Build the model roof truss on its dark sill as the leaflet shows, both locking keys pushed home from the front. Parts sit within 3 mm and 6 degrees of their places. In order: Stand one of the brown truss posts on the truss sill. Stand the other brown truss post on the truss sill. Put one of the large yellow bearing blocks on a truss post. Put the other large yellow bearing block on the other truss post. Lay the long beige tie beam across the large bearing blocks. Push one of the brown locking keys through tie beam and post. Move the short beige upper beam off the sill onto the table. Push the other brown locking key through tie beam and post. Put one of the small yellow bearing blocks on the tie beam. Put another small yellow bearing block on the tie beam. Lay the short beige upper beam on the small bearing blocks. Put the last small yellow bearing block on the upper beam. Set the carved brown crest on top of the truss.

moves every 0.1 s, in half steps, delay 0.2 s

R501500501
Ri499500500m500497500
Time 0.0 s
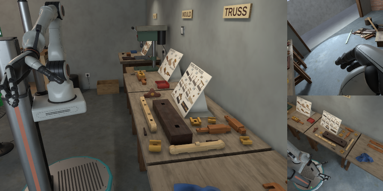C522 R405562414570554453440508420136t521485675i530648677m506649678r482650673l460647646e367494569

Ri497500500m500473498r500485502l500497502
Ri494500500m501438479r501441491l502469509
Ri493500499m502425446r502417458l509424494
Rm503447440r503432425l510415454
Rm502479459r502471436l506449436
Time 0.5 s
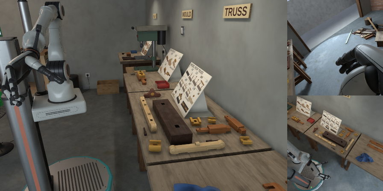C522 R405562414570554453440508420117t521484675i525648677m506598664r483605669l462624654e367494569

Rm501496485r501495468l501487453
Rm500499492r501500493l500502483
Rm500500494r501500498l501500495
Rr500501498l501500497 B500498500
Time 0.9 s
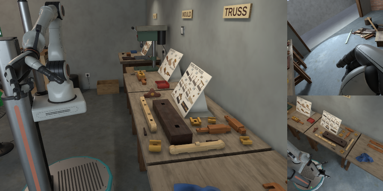C522 R405562414570554453440508420097t521484675i522643678m509562611r485556596l469554591e367494569

Rl501500497 B500492500
B500483500
Rl500501498 B500474500
B500467500
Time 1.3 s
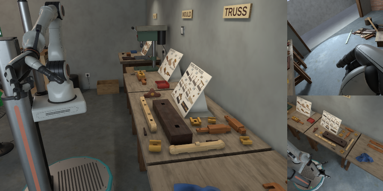C522 R406562413570554453440508420097t521484675i522643678m509562606r486557594l470554587e369494566

B500460500
B500454500
B500448501
B500441501
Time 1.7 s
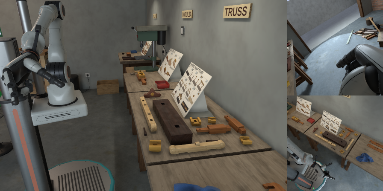C522 R412562398570554453440508420097t521484675i522643678m509562606r486557594l469555585e375494551

B500436500
B500433500
B500431500
R501500499 B500431500
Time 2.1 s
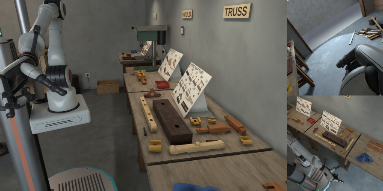C522 R421562378570554453440508420097t521484675i522643678m509562606r486557594l469555585e383494533

B500428501
B500429501
B500431500
B500432500
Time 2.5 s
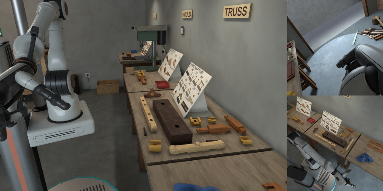C522 R435562347570554453440508420097t521484675i522643678m509562606r486557594l469555585e399494498

B500435500
B500439500
B500445501
B500451501
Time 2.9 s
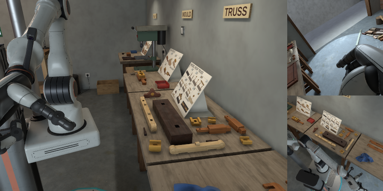C522 R447562320570554453440508420097t521484675i522643678m509562606r486557594l469555585e410494473

B500458500
B500464500
B500472500
B500481500
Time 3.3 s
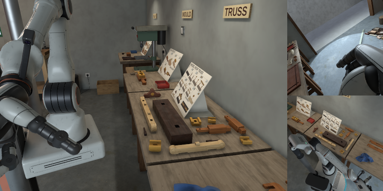C522 R455562304570554453441508420097t521484675i522643678m509562606r486557594l469555585e416494459

B500489500
hold
hold
hold
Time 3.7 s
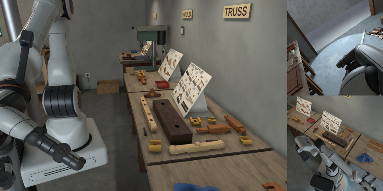C522 R459562295570554453441508420097t521484675i522643678m509562606r486557594l469555585e420494450

hold
hold
R517486499501498496500t500504501i500497500
R535474500502496489500t500510501i500492500
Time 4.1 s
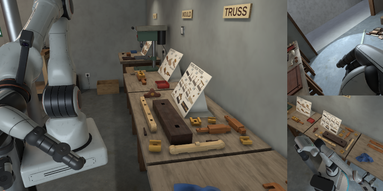C522 R458562295570554453441508420097t521484675i522643678m509562606r486557594l469555585e420494450

R558466502505492483500t500514501i500492499
R578464504508490477500t500513500i500493498
R589464510512490473500t500512500i500492499
R597468517515492470500t500512500i500488500
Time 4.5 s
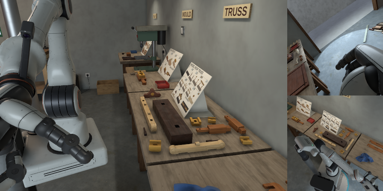C522 R468556296577548458445516418079t522497677i522633678m509562606r486557594l469555585e418493449

R601470521517492470500t500513500i500486500
R603474525520490470500t500511500i500487500
R601478529522490471500t500511500i500487500
R600480533524492471500t500510500i500495500
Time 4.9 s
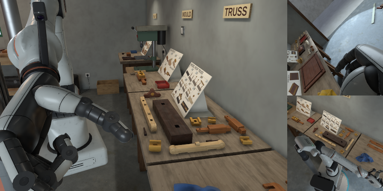C522 R489549299588535467455536418056t522513677i522618678m509562606r486557594l469555585e414492444

R599484538526492472500t500508500i500496500
R596488541526492475500t500505499i500492499m500500498r500500499l501500498
R596492546528492476500t500499500i500499500m500500499r500500501l501500500
R594494549529492478500t500504500i500497500r500500501l501500500
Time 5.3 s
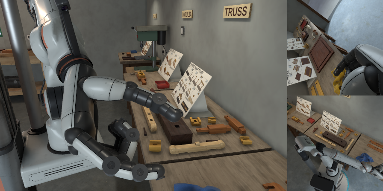C522 R510545307595521477469559425040t522524677i522609678m509562606r486557594l469555585e413490437

R592496553532492478500t499500501i499503501m500500501
R587500556532492481500
R586502561533492482500t500499500
R583504564533494485500
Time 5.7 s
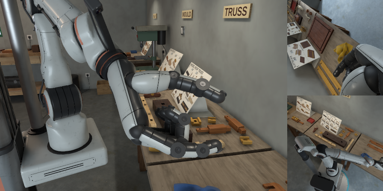C522 R531544318598509484483578440037t521526677i521607678m509562605r486557594l470555585e413489431

R580508567534494488500
R580510572535494489500
R576512574535494489500
R575516578536494490500
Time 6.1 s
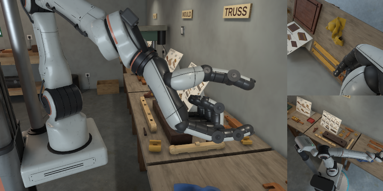C522 R549545332599502489494592461038t521526677i521608678m509562605r486557594l470555585e416488425

R571518583538494492500
R568518585537494493500
R562520588537494496500
R557522589537494499500
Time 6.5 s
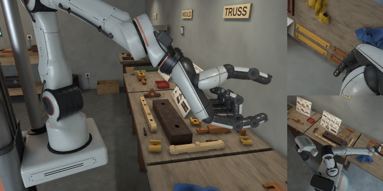C522 R565548349600498491501599487038t522526677i521608678m509562605r486557594l470555585e420488420

R554526592537496499500
R551526592535496500500
R547528596535496503500
R543528595534496505500
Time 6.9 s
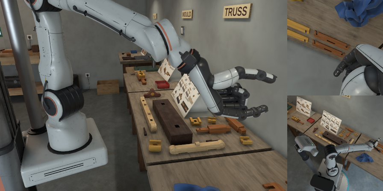C522 R577553368600499492502599514038t522526677i521608678m509562605r486557594l470555585e426488416

R537530595536496506500
R533532597534496507500
R529532598534496507500
R526536601533496509500
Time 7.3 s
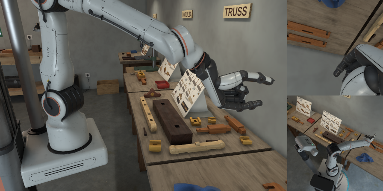C522 R586560388600505493498592540038t522526677i521608678m509562605r486557594l470555585e433488415

R520536598531498510500
R517536598533498512500
R512538596532498513500
R508540597530498515500
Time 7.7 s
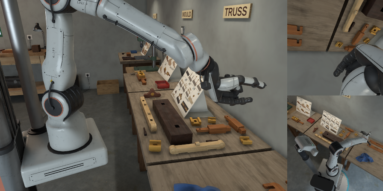C522 R592569410599514496492579561038t522526677i521608678m509562605r486557594l470555585e440489415

R503542599532500516500
R502542598532500516500
R497544593529500516500
R493546592527502517500
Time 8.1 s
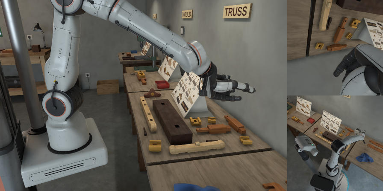C522 R594577429597524498485564575038t522526677i521608678m509562605r486557594l470555585e446490416

R490548592529502519500
R487550590528502520500
R483556585526504522500
R479558584526506522500
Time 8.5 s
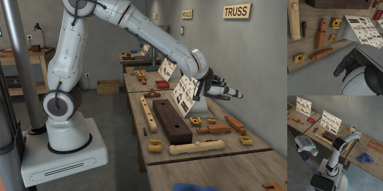C522 R593590452592539503479542588038t522526677i521608678m509562605r486557594l470555585e455493419

R474562580526506522500
R473566576525506523500
R473572567523510525500
R471574558521512525500
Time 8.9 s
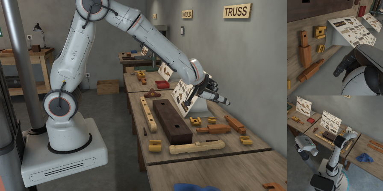C522 R588604470584554507479521595038t522526677i521608678m509562605r486557594l470555585e463497424

R472578542518512522500
R474576528515512519500
R483562512509510514500
R492544503506508508500
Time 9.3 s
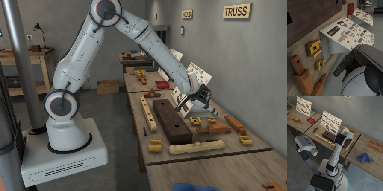C522 R583619481575566508485506599038t522526677i521608678m509562605r486557594l470555585e469500427

R496522499
R497506497
hold
hold
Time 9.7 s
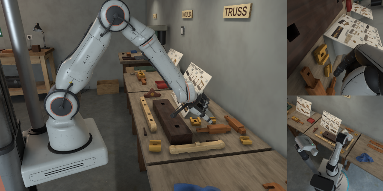C522 R580630483570571506491500600038t522526677i521608678m509562605r486557594l470555585e474504429

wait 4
R497498497
hold
hold
hold
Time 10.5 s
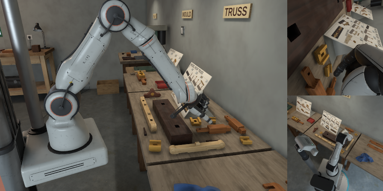C522 R580630482571571506491500600038t522526677i521608678m509562605r486557594l470555585e474504429

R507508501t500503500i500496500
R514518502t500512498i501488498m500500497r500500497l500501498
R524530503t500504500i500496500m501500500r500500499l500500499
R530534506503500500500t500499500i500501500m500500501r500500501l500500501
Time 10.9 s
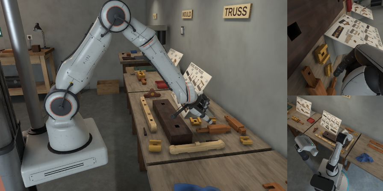C522 R582632483570571506491500600031t522530676i522603678m509562604r486557593l470556584e476506430

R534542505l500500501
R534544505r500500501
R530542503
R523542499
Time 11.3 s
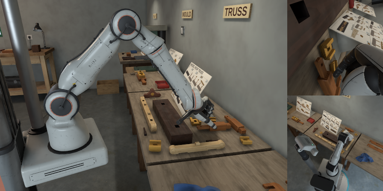C522 R590640484570571508491499600032t522529676i521603678m509562605r486557594l469556585e485513431

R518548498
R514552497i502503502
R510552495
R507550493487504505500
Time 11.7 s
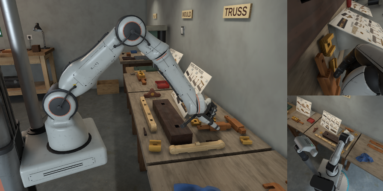C522 R593641486572569512489494599033t521529676i520605677m509562605r486557594l469556585e489517431

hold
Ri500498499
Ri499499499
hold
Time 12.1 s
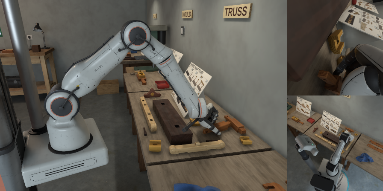C522 R594648485570571507491498600033t522529676i522605678m509562605r486557594l469556585e491520432

R497494500499500499500t500502500i500497500
R490478499497496497500t500504500i500496500
R484464499493492496500i500496500
R486460500487486491500t500503500i500496500
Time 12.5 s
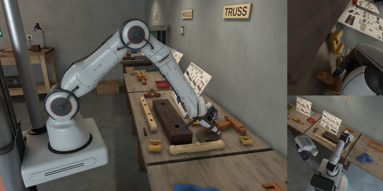C522 R593646485571570507490500600030t522531676i522603678m509562605r486557594l469556585e490518432

R489468503481478488500t500503500i500496500
R496476504477476487500t500499500i499500500
R499480504475476485500t500509498i500491498m500500498r500500498l501500499
R500484506477474484500t500501500i500498500m500500501r500500499l501500500
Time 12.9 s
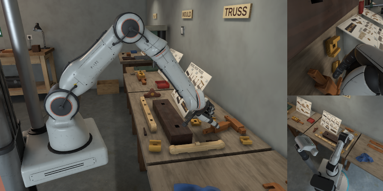C522 R591639485576565509477514596026t522534676i522600678m509562605r486557594l469556585e485513432

R502484504477474484500t500507499i501493499m500500499r500500499l501500499
R502486504477474484500t501518496i502481495m500500496r500501496l500500497
R502490504477476484500t500502500i500497500m500501500r500500501l500499500
R502492504477476484500t499492502i498508502m500500503l500500502
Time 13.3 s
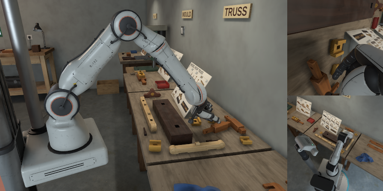C522 R592636487581558512464532588017t522540675i522593677m509561604r486557593l470556584e483512433

R503490503478476485500t499487503i498513503m500500503
R503490503478476485500m500500501
R503492503477476484500
R503494503477474484500
